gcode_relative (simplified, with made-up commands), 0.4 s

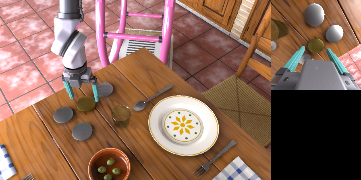R 855 -107 55, 0 0 -100, 0 -100 0, 80. Camera 1353 141 742, -62 -8 -78, -13 99 0

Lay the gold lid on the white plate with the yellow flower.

G91 G1 X-1.6 Y-0.6 Z-7.8
